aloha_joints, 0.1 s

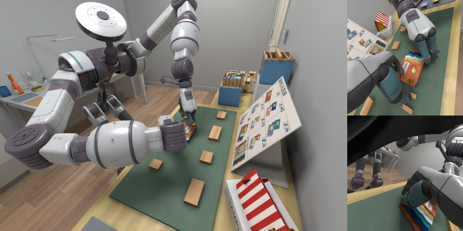R joints 110 45 -77 89 140 -92 -89, 645 -123 37, -30 30 -91, -63 65 42, 4, tips 22 46 154, 29 71 155, 6 70 154. L joints 169 20 -140 115 98 -32 51, 676 4 60, -19 12 -97, -83 51 23, 21, tips 24 -29 134, 25 -87 136, 9 -54 93. Torso joints 274. Camera 1048 -542 506, -54 65 -53, 80 60 -7
[2.955, 0.357, -2.445, 2.005, 1.704, -0.564, 0.894, 0.18, 0.024, -0.029, 0.134, 0.025, -0.087, 0.136, 0.009, -0.054, 0.093, 1.921, 0.782, -1.340, 1.556, 2.450, -1.606, -1.552, 0.03, 0.022, 0.046, 0.154, 0.029, 0.071, 0.155, 0.006, 0.070, 0.154, 0.274]

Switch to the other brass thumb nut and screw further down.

[2.943, 0.357, -2.401, 2.040, 1.557, -0.713, 1.329, 0.18, 0.024, -0.029, 0.134, 0.025, -0.087, 0.136, 0.009, -0.054, 0.093, 1.922, 0.782, -1.340, 1.555, 2.450, -1.606, -1.551, 0.04, 0.021, 0.046, 0.154, 0.029, 0.070, 0.155, 0.006, 0.070, 0.154, 0.273]
